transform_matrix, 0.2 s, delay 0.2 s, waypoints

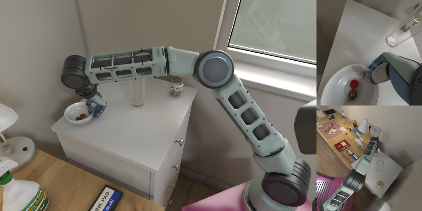R 729 504 904, 5 38 -92, 23 -90 -36, 0, tips 14 33 104, 16 45 105, 3 43 105, -11 39 103, -23 41 92. Camera 86 501 1465, 69 -30 -66, -37 -93 4
matrix: 0.971 0.233 0.046 0.729 0.198 -0.902 0.384 0.504 0.131 -0.364 -0.922 0.904; gripper: 0.000; thumb: 0.014 0.033 0.104; index: 0.016 0.045 0.105; middle: 0.003 0.043 0.105; ring: -0.011 0.039 0.103; little: -0.023 0.041 0.092

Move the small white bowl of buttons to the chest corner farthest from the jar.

matrix: 0.971 0.233 0.046 0.728 0.198 -0.902 0.383 0.504 0.131 -0.363 -0.922 0.904; gripper: 0.008; thumb: 0.014 0.028 0.104; index: 0.019 0.051 0.105; middle: 0.000 0.049 0.105; ring: -0.011 0.045 0.102; little: -0.023 0.046 0.092
